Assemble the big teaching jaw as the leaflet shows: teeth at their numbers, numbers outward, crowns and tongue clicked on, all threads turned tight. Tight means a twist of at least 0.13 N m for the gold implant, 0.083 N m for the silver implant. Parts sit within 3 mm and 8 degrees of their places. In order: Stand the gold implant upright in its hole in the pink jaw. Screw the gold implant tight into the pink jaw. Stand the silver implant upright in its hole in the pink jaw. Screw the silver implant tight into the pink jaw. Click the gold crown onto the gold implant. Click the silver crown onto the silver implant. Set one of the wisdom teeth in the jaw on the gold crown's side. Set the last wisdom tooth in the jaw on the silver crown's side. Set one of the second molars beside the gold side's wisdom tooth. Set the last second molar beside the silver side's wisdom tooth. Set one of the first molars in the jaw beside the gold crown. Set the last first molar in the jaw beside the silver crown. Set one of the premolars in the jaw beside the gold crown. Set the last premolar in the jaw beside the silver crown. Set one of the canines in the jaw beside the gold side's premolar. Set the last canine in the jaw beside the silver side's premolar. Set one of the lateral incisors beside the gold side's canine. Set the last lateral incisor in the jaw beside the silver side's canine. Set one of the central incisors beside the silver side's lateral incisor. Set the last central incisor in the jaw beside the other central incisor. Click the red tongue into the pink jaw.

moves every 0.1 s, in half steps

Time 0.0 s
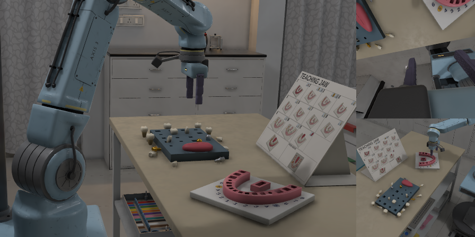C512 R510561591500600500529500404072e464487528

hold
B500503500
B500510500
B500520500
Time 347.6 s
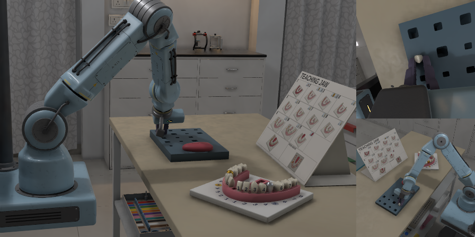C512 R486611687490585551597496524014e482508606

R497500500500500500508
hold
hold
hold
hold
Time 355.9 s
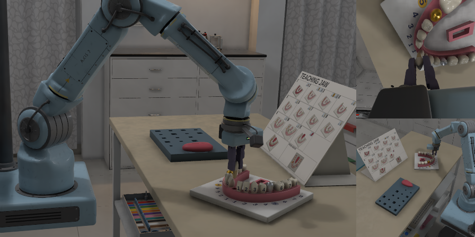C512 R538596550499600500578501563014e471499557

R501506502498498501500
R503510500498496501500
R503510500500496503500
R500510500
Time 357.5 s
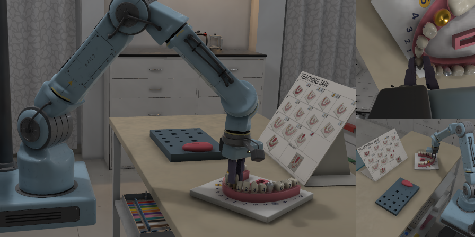C512 R538605551497600499576502564014e476503556

R500510500
R500510500
R500510500
R500510500
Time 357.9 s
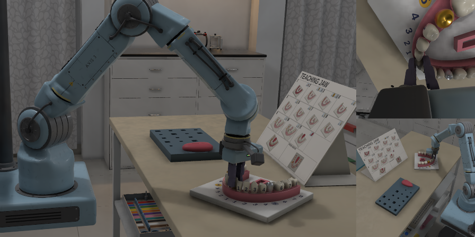C512 R538607551497600499576502564014e477504556

R500510500
R500508500
hold
hold
hold
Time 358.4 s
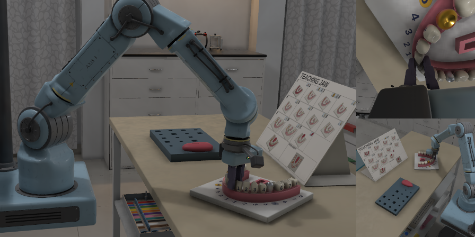C512 R538608551497600499576502564014e477505555

R499500498500500500510
R497500500500500500508
hold
hold
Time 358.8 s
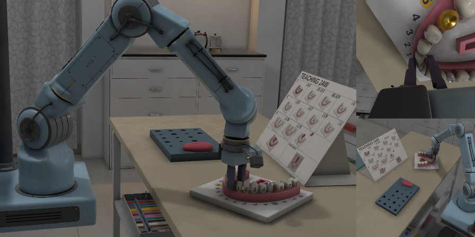C512 R538608551497600499576502564022e477505555

hold
hold
hold
R500492500
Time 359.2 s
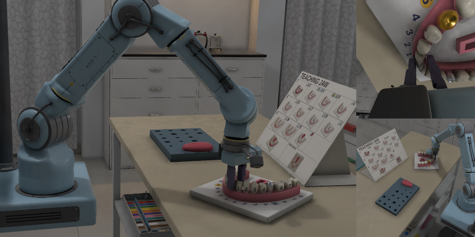C512 R538608551497600499576502564022e477505555

R500484500
R500472503500502500500
R499464508500506500500
R495462528500516500500
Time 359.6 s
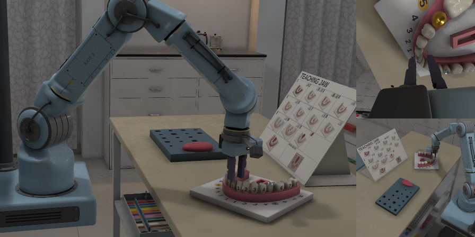C512 R538602552498600499579502561022e475502557

R492466549499526498503
R487476571499538498500
R483486591500550500505
R482494602500556500500
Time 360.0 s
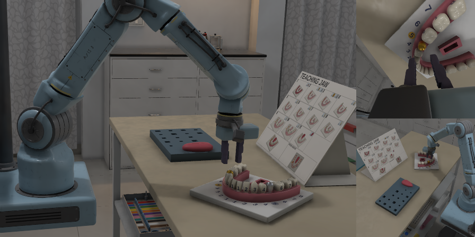C512 R534597569498600500594502533028e471497567

R480498606500560500505
R478498607500560500500
R479498612500562500504
R480498609500560500500
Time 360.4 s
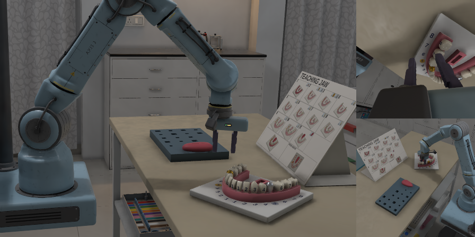C512 R530597593498600500599502488037e469494581

R480498609500560500504
R478498607500560500500
R478498607500560500504
R478496610500562500500
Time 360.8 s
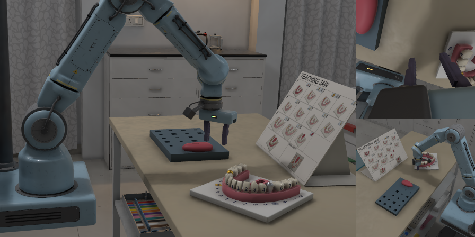C512 R524596616499600501584502445045e466493594

R481498611500562500504
R480498609500562500500
R480500606501560502505
R482504599501554502500
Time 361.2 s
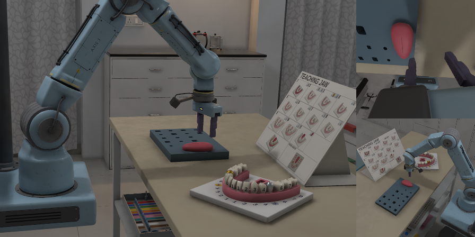C512 R520596639499600501551502414055e463495608

R484508587500548500503
R488514563500536500500
R491518542501524502500
R497518521
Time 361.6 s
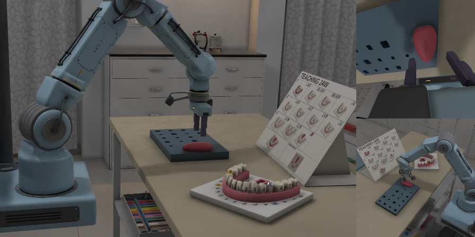C512 R517599652498600501529502404058e463498617

R499512508500504500500
R498506501
hold
R502500499
hold
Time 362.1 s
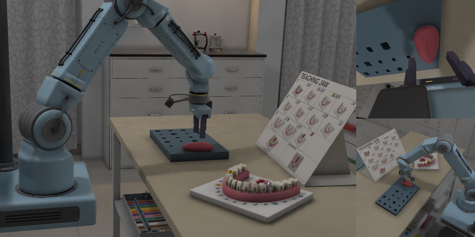C512 R517600652499600501528502404058e464499618

hold
hold
R500508500
R500516500502498499500
R500526500
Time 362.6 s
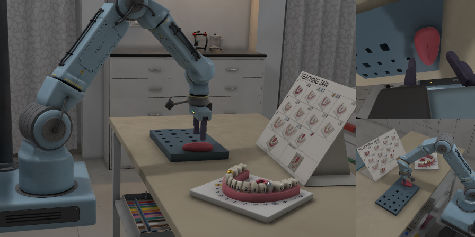C512 R517603652499600502529502404058e464499619

R502534499
R500538500
R500534500
R500524500
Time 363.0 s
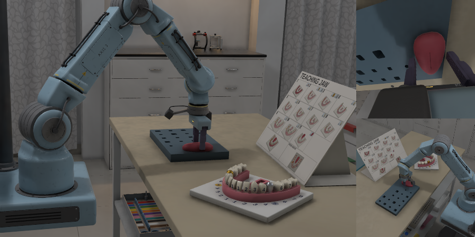C512 R517610652499600502529502404058e468502621

R500516500
R502508499
R500502497
R500500497
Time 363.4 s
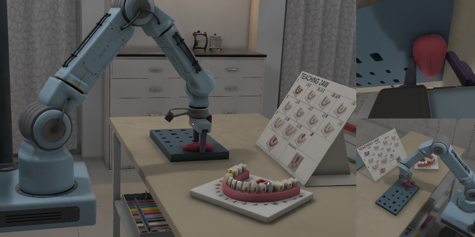C512 R518612652499600502529502404058e469503621

hold
R500500500500500500490
R500500500
hold
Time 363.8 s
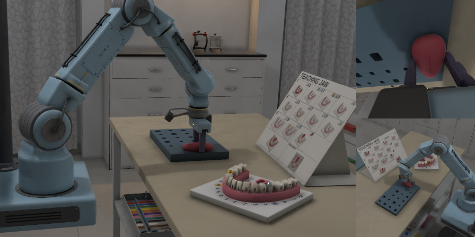C512 R518612652499600502529502404051e469503621

R502500499500500500492
hold
R500500500
R498500501500500500504
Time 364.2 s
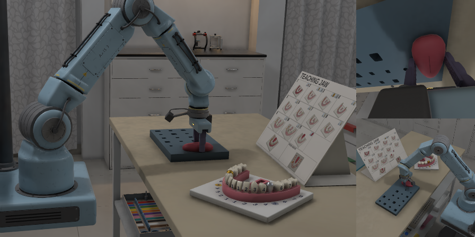C512 R518612652499600502529502404051e469503621

hold
R500500500
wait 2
R500492500
R500484500
R500470500
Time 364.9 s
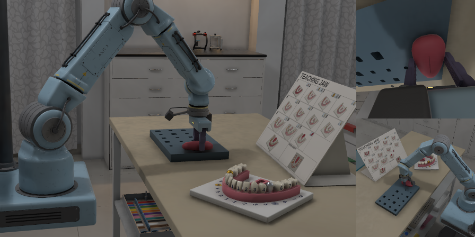C512 R518610652499600502529502404051e468502620

R502458499
R504446489500498500500
R509446477500494500500
R519456458500490500500
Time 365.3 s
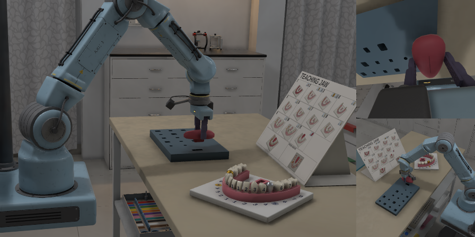C512 R519600649499600502531502405051e464498616

R528470440500488500500
R538484418500484500500
R543492406499480498500
R545498399499478498500
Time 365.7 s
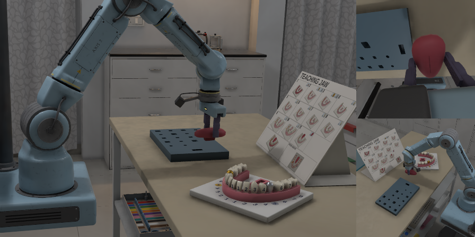C512 R526595633499600502542502409051e466496607

R545500399499478498500
R547500397499480498500
R545498399499480498500
R544500397497478500500
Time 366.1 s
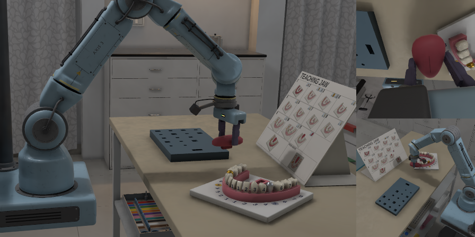C512 R537595610500600501557501418051e472497596

R545502402497478500500
R545502402499480498500
R544504400499480498500
R540514408499482498500
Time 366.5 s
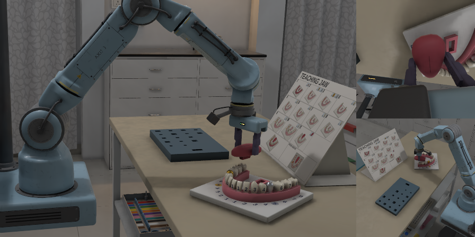C512 R547596589500600500569500428051e478501585

R536524422500484500500
R527530443500488500500
R517532462499492498500
R509526479499496498500
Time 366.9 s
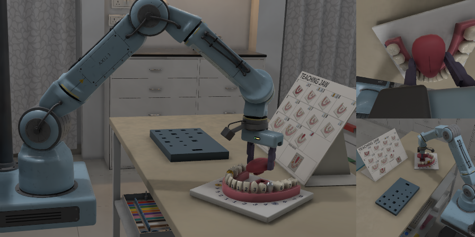C512 R553602576500600500576500435051e485507578

R504516492
hold
R500502500
hold
hold
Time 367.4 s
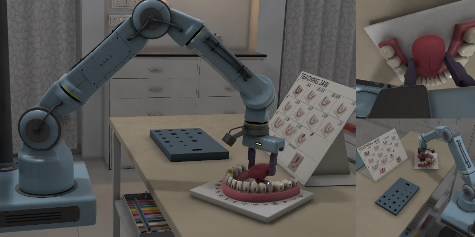C512 R554604575500600500576500435051e486508577

hold
R498502501500500500490
R498506501501500502500
R500508500
R502510499501500502500
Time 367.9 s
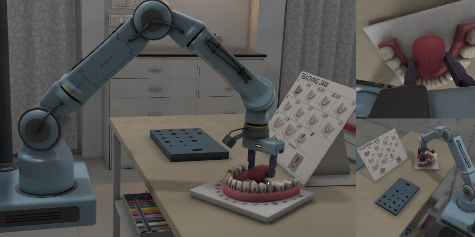C512 R554606575499600501576501435051e487508577

R500508500
R500508500
R500508500
R500510500
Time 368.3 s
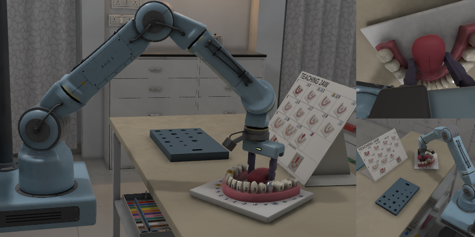C512 R554608575499600501576501435051e488509577

R500508500
hold
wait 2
R500502500
R500506500
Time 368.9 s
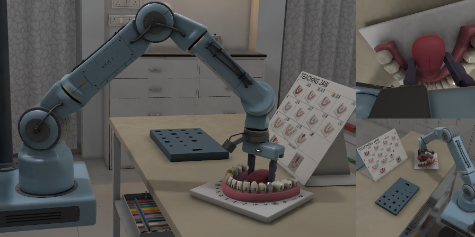C512 R554609575499600501576501435051e488510576

R500508500
R500510500
R500512500
R500516500
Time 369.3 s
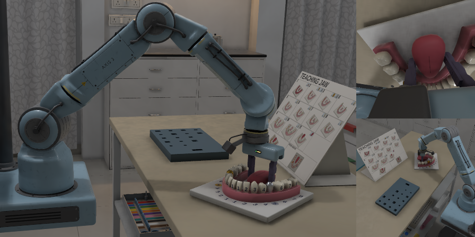C512 R554609575500600501576501435051e488510577

R500520500
R498522501
R497524500
hold
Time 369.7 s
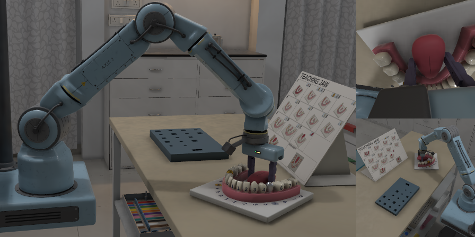C512 R554610575501600501576500435051e488510576

hold
R498508501500500503500
R498496501500500500500
R498492501
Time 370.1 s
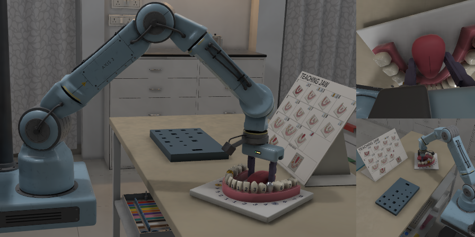C512 R554610575501600502576501435051e488510576

hold
hold
R498492501499500498510
R497492503499500498508
hold
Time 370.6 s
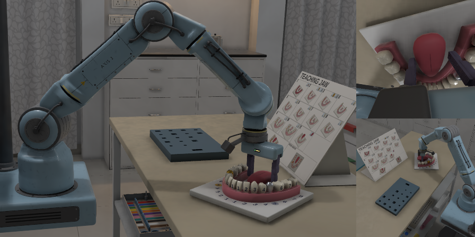C512 R553609575501600501576500435059e487509576

R500502500
hold
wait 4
R500494500
R500486500
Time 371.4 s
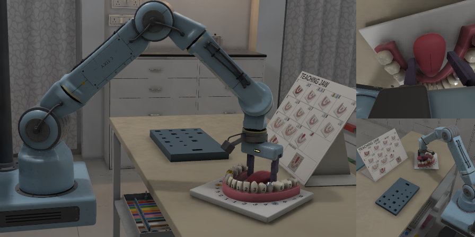C512 R553609575501600501576500435059e487509577

R495474497
R486464493
R473452486500500503500
R462444480500500503504
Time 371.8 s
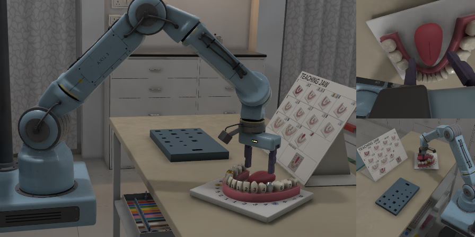C512 R550601573501600501576500435059e482504576

R451440473
R443440470498500501508
R448450473
R458460478498500501504
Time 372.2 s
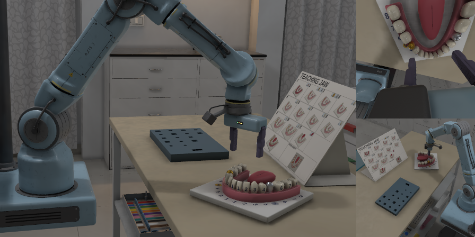C512 R539588567500600500576500435068e470495574

R470472483
R481482490
R493492495
hold
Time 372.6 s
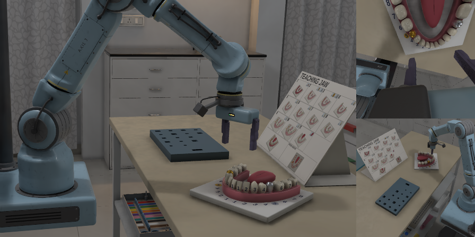C512 R534584565500600500576500435072e465492574

hold
hold
hold
hold
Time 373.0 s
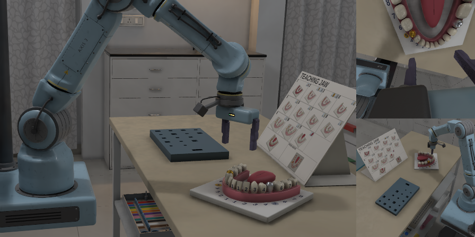C512 R535584565500600500576500435072e465492574

hold
hold
hold
hold
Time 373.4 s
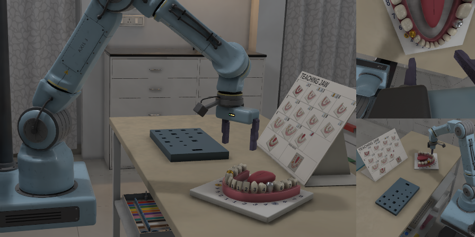C512 R535584565500600500576500435072e465492574

done
